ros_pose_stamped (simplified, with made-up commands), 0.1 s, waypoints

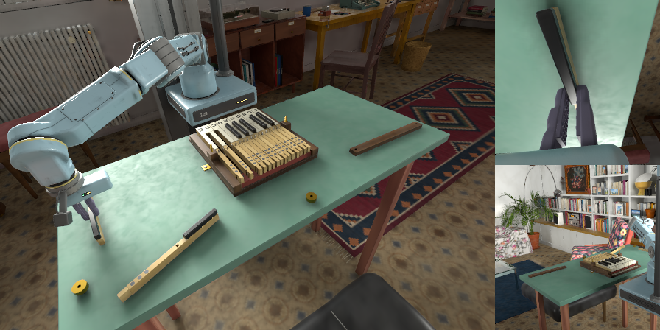R 532 -501 36, -1 1 -100, 5 -100 -1, 10. Base. Camera 1089 -361 479, -68 37 -63, 53 85 -8
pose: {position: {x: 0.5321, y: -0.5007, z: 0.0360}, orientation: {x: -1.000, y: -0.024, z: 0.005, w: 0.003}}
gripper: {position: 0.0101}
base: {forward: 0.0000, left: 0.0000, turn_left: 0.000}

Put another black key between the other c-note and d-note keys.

pose: {position: {x: 0.5324, y: -0.4998, z: 0.0533}, orientation: {x: -1.000, y: -0.031, z: 0.004, w: 0.002}}
gripper: {position: 0.0003}
base: {forward: 0.0000, left: 0.0002, turn_left: 0.000}
